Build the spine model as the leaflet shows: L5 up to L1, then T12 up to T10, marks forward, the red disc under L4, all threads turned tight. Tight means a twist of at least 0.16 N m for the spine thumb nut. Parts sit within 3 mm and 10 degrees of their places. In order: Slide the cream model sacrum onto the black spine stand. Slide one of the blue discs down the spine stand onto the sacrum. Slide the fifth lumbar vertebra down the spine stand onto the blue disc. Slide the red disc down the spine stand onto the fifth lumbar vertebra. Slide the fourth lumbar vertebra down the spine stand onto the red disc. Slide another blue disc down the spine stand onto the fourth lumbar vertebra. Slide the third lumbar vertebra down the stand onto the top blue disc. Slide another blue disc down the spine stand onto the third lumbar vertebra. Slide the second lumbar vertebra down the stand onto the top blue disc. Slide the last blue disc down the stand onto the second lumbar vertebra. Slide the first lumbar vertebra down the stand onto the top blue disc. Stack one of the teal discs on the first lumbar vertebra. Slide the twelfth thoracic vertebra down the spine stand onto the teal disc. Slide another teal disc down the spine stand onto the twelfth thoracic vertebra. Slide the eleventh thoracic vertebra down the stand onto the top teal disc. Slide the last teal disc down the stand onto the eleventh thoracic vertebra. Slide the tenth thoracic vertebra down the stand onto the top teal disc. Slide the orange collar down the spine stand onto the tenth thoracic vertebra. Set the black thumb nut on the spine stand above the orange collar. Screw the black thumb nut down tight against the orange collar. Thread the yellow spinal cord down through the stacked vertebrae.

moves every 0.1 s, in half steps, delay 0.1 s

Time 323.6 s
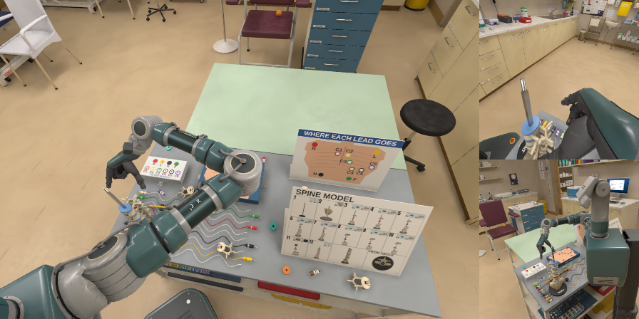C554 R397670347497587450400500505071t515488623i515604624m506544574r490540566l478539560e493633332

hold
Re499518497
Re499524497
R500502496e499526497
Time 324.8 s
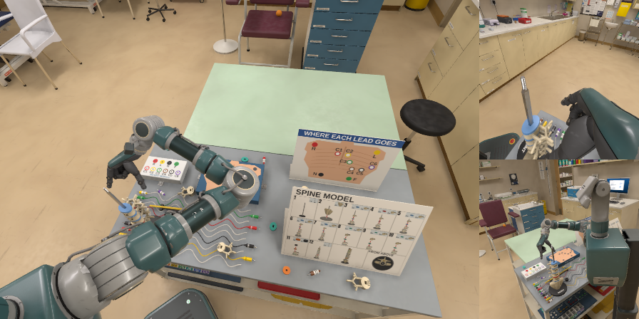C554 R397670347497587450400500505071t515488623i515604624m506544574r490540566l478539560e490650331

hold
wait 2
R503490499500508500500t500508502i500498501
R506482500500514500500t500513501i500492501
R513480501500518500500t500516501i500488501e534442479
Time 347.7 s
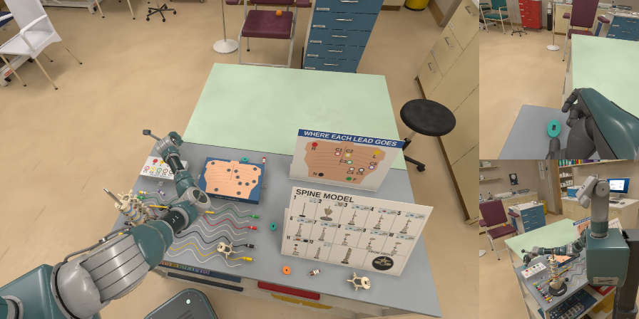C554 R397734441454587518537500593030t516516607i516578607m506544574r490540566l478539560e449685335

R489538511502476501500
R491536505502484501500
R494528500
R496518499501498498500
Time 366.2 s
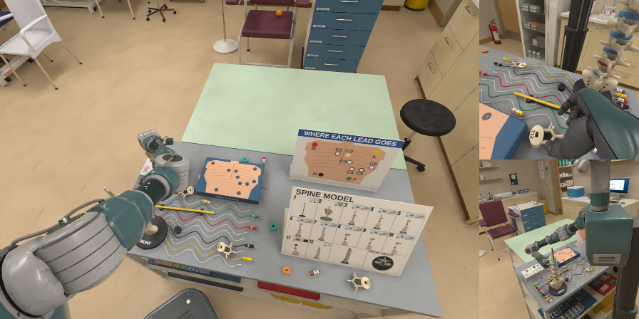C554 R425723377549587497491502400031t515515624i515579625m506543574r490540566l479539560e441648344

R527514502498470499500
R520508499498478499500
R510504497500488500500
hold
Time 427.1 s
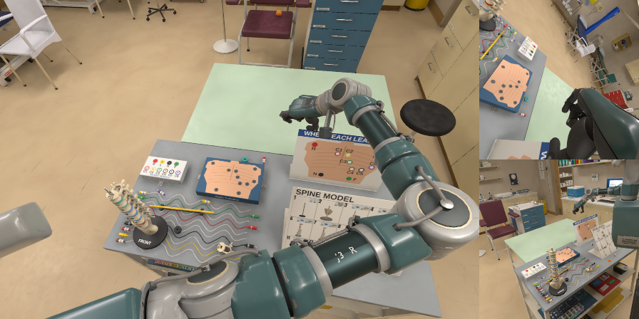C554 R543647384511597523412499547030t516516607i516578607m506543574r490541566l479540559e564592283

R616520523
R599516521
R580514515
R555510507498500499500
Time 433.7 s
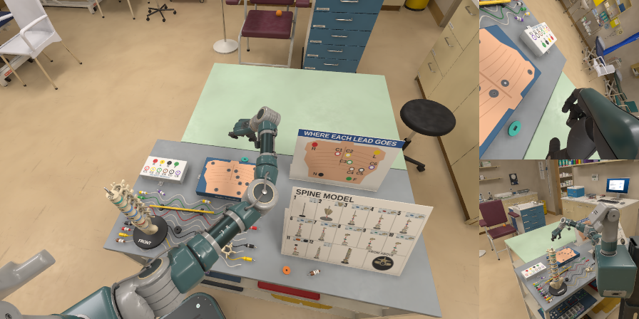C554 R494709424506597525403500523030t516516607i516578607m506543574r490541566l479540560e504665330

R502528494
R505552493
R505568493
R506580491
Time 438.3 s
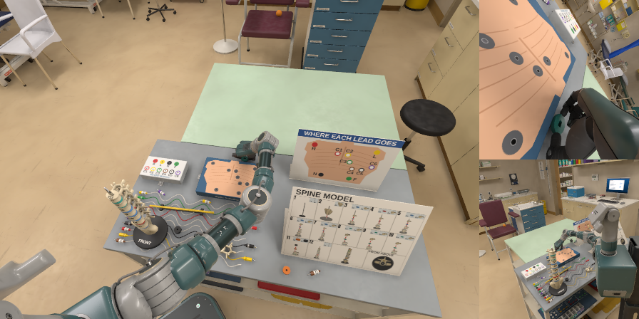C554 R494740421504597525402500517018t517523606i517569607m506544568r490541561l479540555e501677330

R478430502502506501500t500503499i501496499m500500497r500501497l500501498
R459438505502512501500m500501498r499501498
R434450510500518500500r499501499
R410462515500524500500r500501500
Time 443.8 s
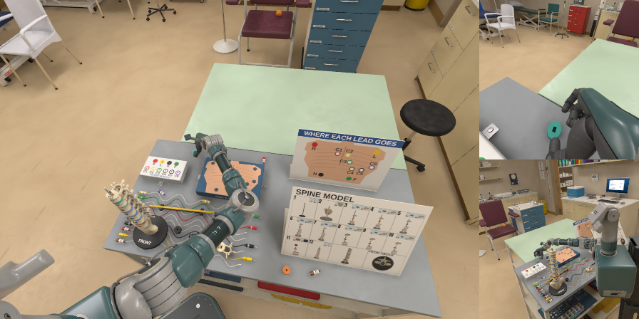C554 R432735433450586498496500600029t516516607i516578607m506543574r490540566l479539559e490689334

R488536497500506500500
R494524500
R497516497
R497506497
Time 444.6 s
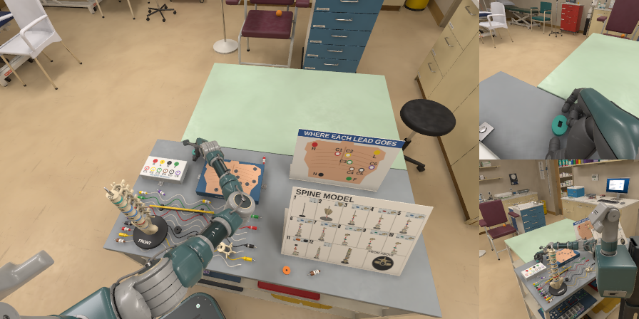C554 R430743434449586501502500600028t517517607i516577607m506543574r490540566l479539559e487693334

Ri500495501
R500504496t500503500i501495500
Ri501495500
Ri501495500
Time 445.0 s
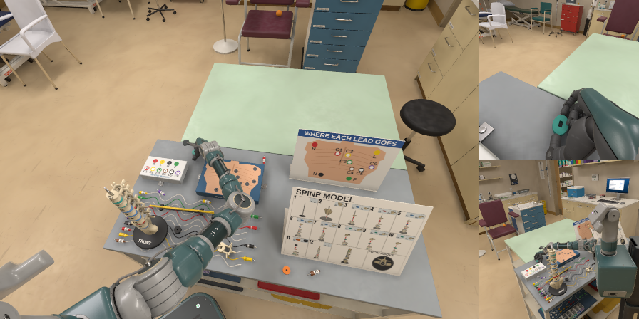C554 R430744434449586501502500600021t517522606i517571607m506543574r490540566l479539559e487693334

Rt499499500i500499500
Rt499502499i500497499m500500498r500500498l500500499
Rt499506499i500495498m500500497r500500497l501500497
Rt499506499i500494498m500500497r500500497
R500498496t499508499i501492498m500500497r500500497l501501497
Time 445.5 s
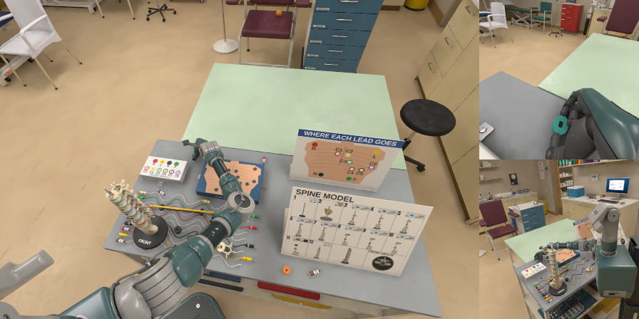C554 R430744434449586501502500600019t517523606i517569607m506543572r490540564l479539557e487693334

R500492496m500500497r500500497e506490502
R500478496t500508498m500500497r500500497l500500498
R498460495t500506498m500500497r500500497l500500498
R489442489501494498500t501504498i501495498m500500497l500500498
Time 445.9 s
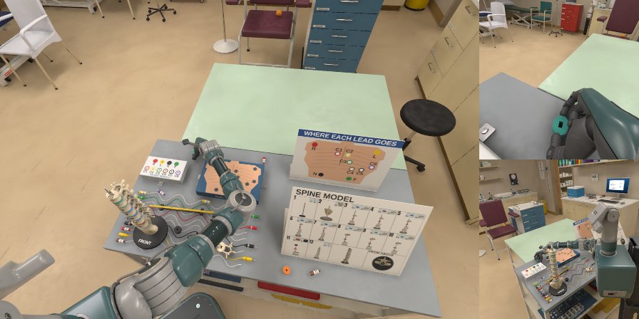C554 R430741434450586500501500600018t517523607i517569608m506543568r490540560l479540554e489691334

R479430483500486500500t500503499m500500497r500501498l500501498
R464422472502476501500m500501498
R451420461502466501500r499502499
R436418450500456500500l500501500
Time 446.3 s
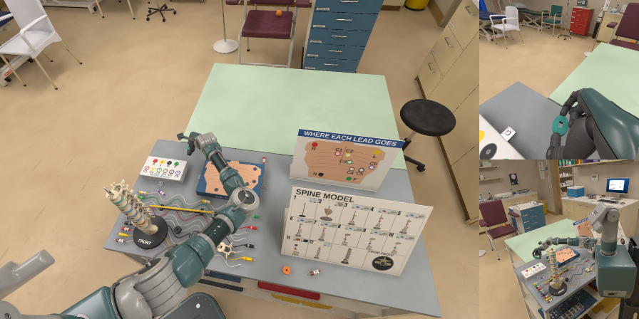C554 R425728430450587495490500599018t517523607i517569608m506544565r491541558l479541552e491687334

R425416444500448500500
R417418439500444500500t500504498i501494498m500500499r500501499l500501499
R414420435500442500500t500505498i501493498
R412420434500442500500t500506498i501492497m500501499r500501499
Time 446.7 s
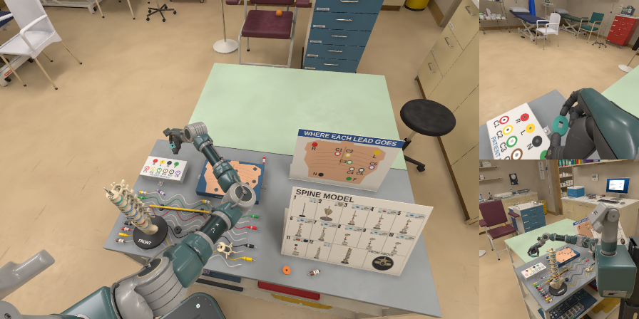C554 R410712418455587478455500590018t517523607i517569608m506544564r490542557l478542552e488684338

R412420434500442500500t500507498
R415420431499444502500i501491496
R425418429499448502500r500500499
R441418422500454500500
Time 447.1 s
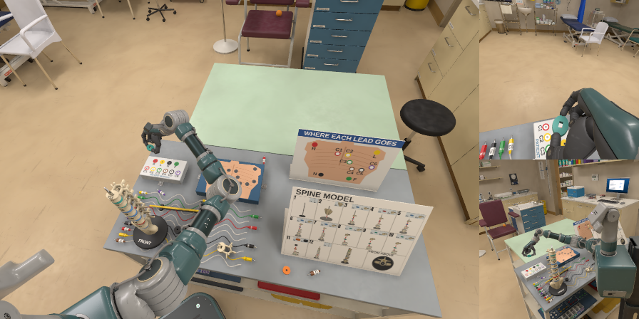C554 R393696404467587462424500565019t517523607i517569608m506545563r490543557l478542551e476683345

R458418416500460500500m500500499
R476420409500470500500e494476509
R494420403499478502500
R507420397500484500500
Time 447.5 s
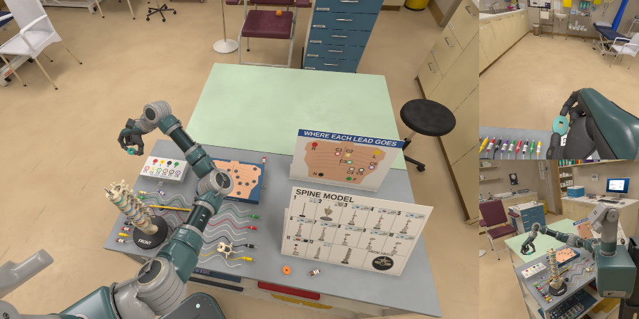C554 R386679387478587455410500544019t517523607i517569608m506545562r490543556l478542551e469678349

R512420395500486500500
R515420394500488500500
R515420392497490501500
R517420395497490501500
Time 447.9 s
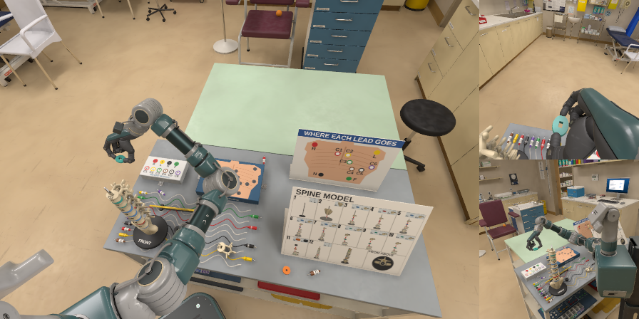C554 R389663366483587454406500535019t517523607i517569608m506545562r490543556l478542551e474674348

R516422396497488501500
R514432406498490499500
R512442421498492499500
R509456441498494499500
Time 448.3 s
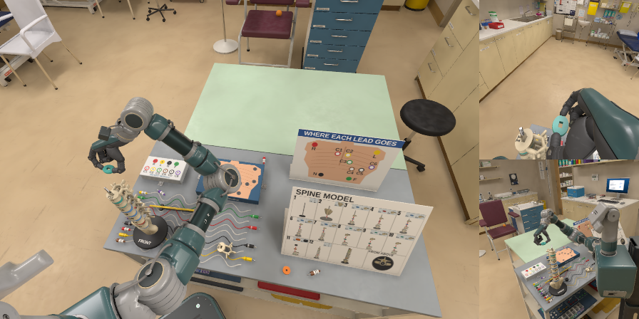C554 R393649346486587453404500528019t517523607i517569608m506545562r490543556l478542551e476669348

R506468459
R502482475
R502492486499498502500t500505498i501494498
Rt500502499i501496499m500500501
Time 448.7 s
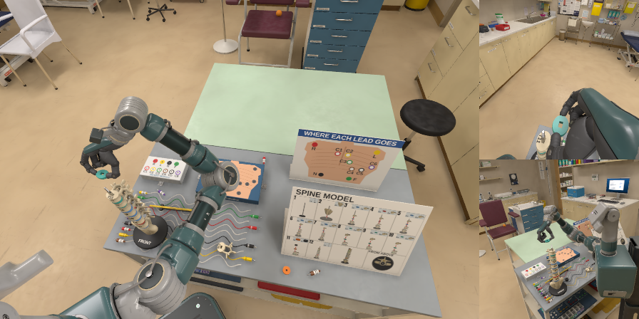C554 R394643339487587452403500526019t517523607i517569608m506545562r490543556l478542551e475666349

R499498497r500500501
Rm500499502l501499501
R499500493
R502502484499502497500
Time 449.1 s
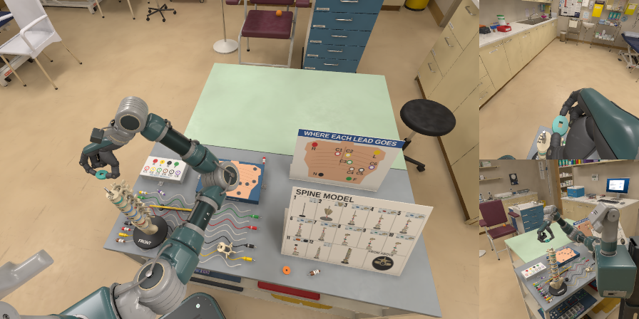C554 R394643339487587452403499525019t517523607i517569608m506545564r490543557l479541552e475666349

R504504474
R506506464501502498500
R505508465500502500500
R503506475500502500500e523502490
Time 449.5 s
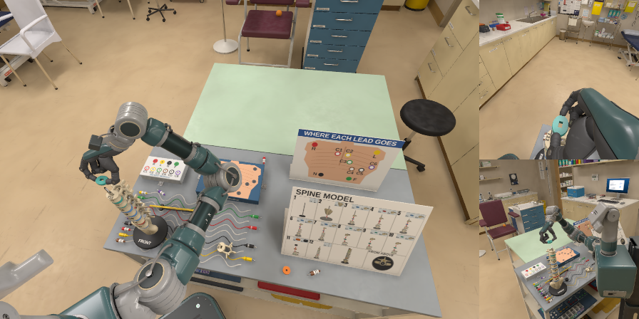C554 R395644334487587452404501527019t517523607i517569608m506544564r490543557l479541552e477666348

R501504487
hold
hold
hold
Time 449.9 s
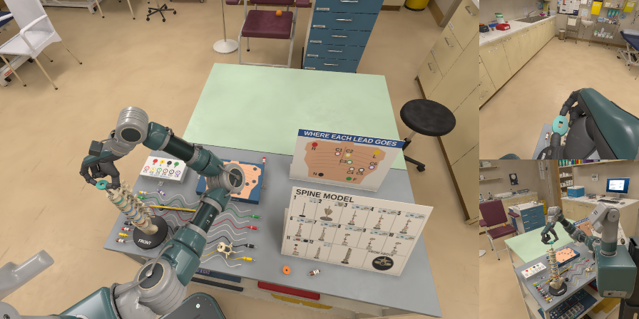C554 R396645332487587452404501527019t517523607i517569608m506544564r490543557l479541552e479666347

hold
hold
hold
R499500497
hold
R499500497
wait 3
R500500496
R500502496
R500506496
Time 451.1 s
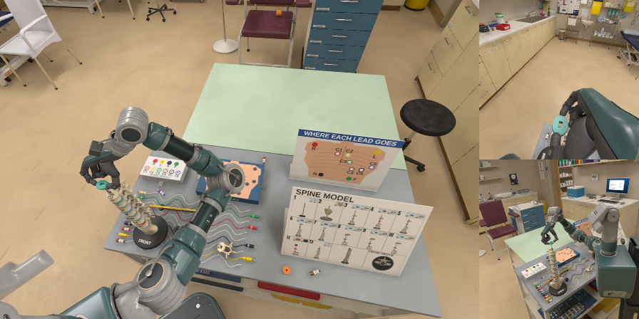C554 R396646332487587452404501527019t517523607i517569608m506544564r490543557l479541552e479666347

R500508496
R500510496
R499512497
R499512497
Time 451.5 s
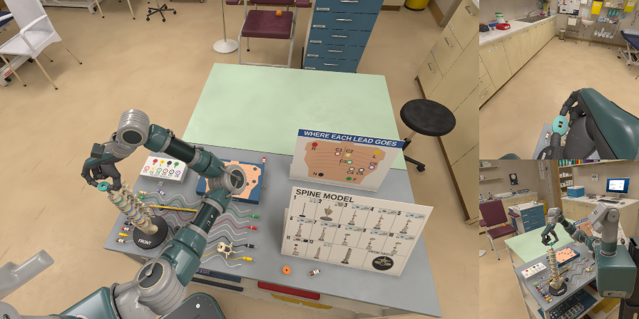C554 R396648332487587452404501527019t517523607i517569608m506544564r490543557l479541552e480667347

R499508497
hold
hold
hold
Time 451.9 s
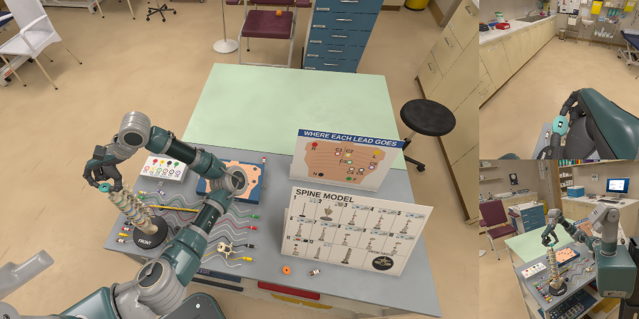C554 R396649332487587452404501527019t517523607i517569608m506544564r490543557l479541552e481668346

R500504496
R500508496
R499516497
R499522497
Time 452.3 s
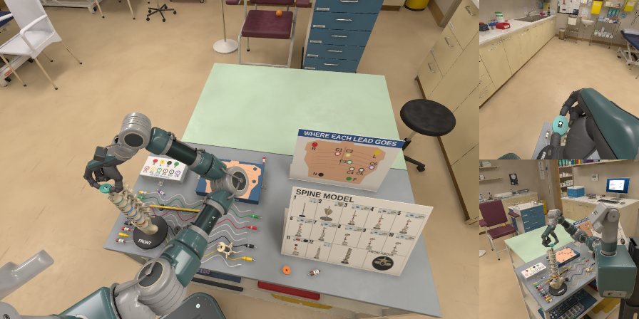C554 R396650332487587452404500527019t517523607i517569608m506544564r490543557l479541552e482668346

R499528497
R499530497
R499530497
R500526496t500503499i500495498m500500501r500500501l500500501
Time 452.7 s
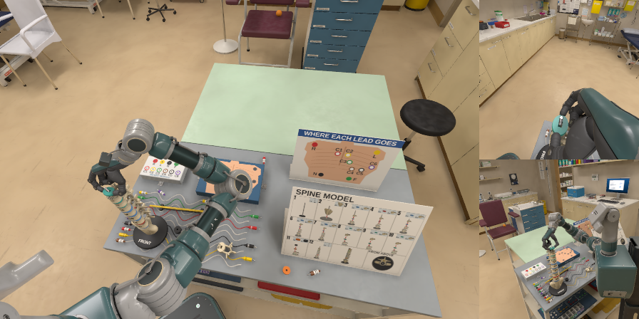C554 R396656332487586452404501527019t517523607i517569608m506544564r490543557l479541552e485670344

R501518496
R501514496
Ri501494498m500500499r500500499l500500499
Rt500504499i501493498
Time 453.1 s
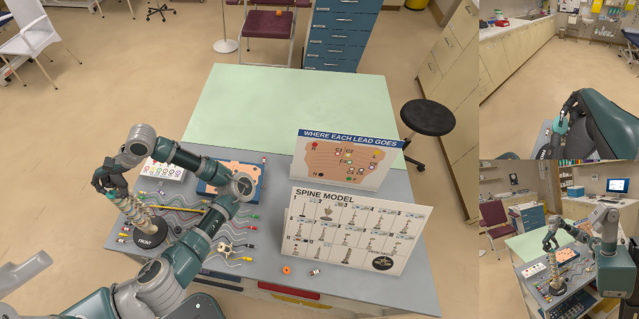C554 R396660332487586451404501527019t517523607i517570608m506544565r490543558l478541553e487672342

Rt500505498i501492497m500501498r500500498l500501499
Rt500506498i501491497l500501499
Rt500505499i501493498m500500499
R499498497t500501500i500497500m500499501r500500501l500499500
Rt500499500i500501500r500500501l500499501
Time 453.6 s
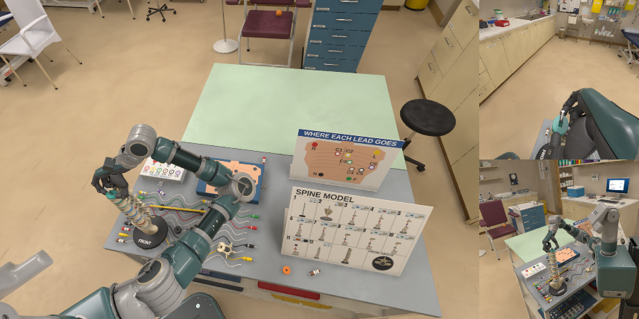C554 R396660332487586452404501527019t518524606i517570608m506545563r490542556l478542551e487672342

R499498497t500498500
R499496497t500498500i500502500
R500490504t500497500i500502500
R505482515t498495500i499506499m500500502r500499501l501500501
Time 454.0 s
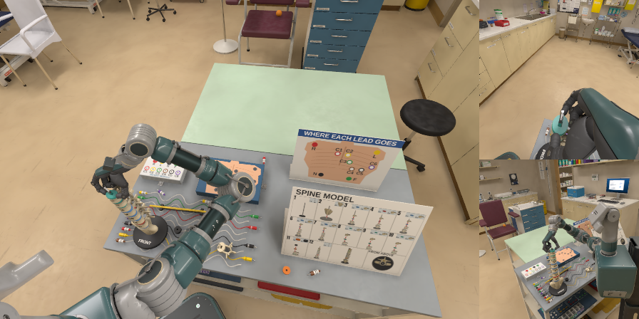C554 R396660332487587452404501527021t518522607i517572608m506544564r490542557l478541552e487672342

R510470530m500499505r500500503l501498503
R513460542m500500506r500500504
R516454547t500499500m500500506r500499503l500499505
R514456545m500500505r500500502
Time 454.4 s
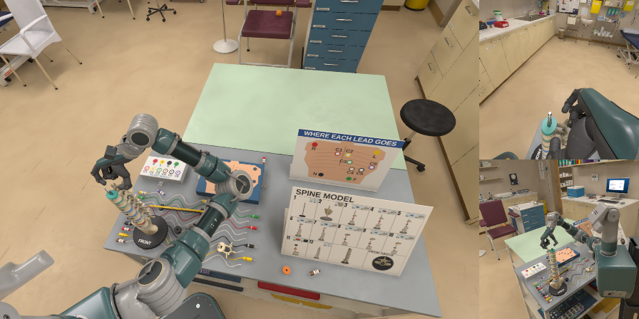C554 R397654338487586452404500527028t516517607i516577607m506543569r490542560l479539554e485670344

R512464535r500500502l500500503
R506476522i500499500
R503488510r500500502l501500502
hold
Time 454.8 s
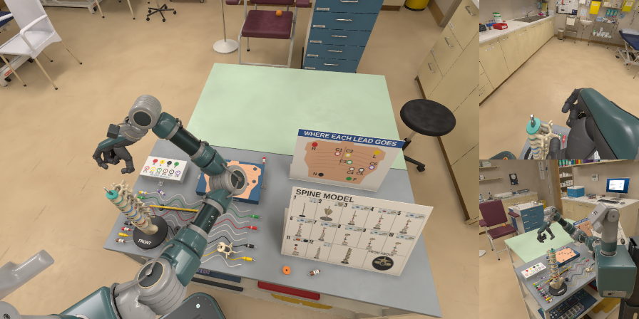C554 R400647346487586451404501527029t516517607i516577607m506543574r490542563l478539558e480667347

Rr500500502
R500498496r500499501
hold
Rt501499504i499503506
Rt503491512i498512514
Rt500482516i499522515
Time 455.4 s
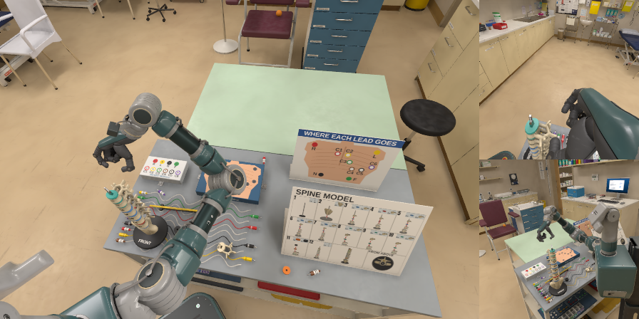C554 R400647347487587452404501527029t516516608i516578609m506543574r490541565l479539560e480667347

Rt497476511i501523508r500500501
Rt498482504i501513502
Rt499490500i501505500
Ri500501500
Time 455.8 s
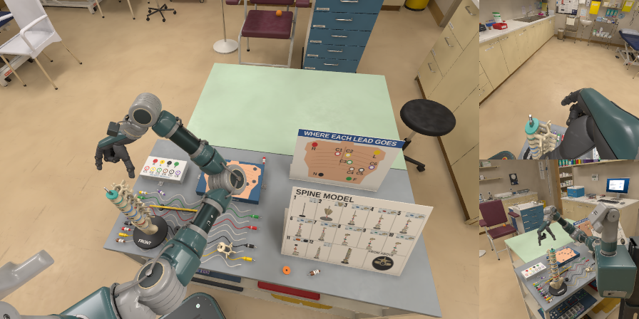C554 R400647347487587452404501527068t515491624i515605624m506543574r490541566l479539560e480667347

hold
hold
R499494497
R499486497e505486498
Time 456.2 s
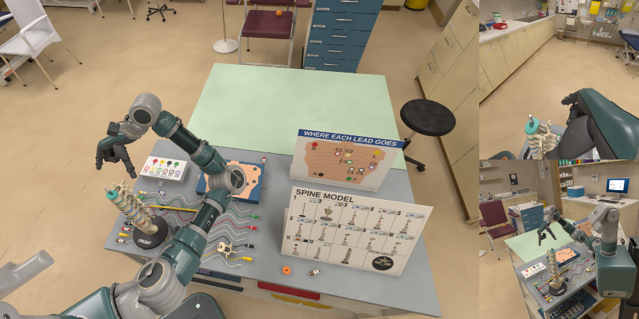C554 R400647347487587452404501527071t515488623i515606624m506543574r490541566l479539560e480667347

R500476496e506474496
R500466496e506466496
R498458495e505458498
R499448497e499454502
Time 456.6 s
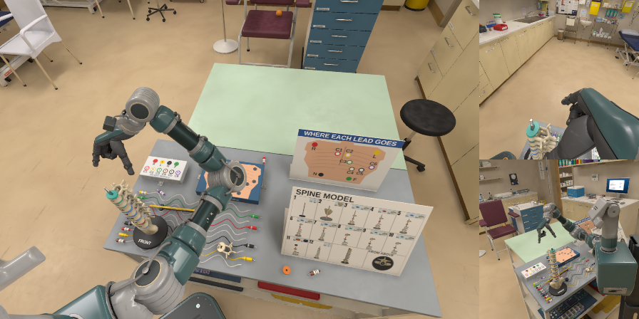C554 R400641347487587452404501527071t515488623i515606624m506543574r490541566l479539560e480662347

R499446497e497456503
R499454497e497462501
R500456496e501460498
R500456496e503458497
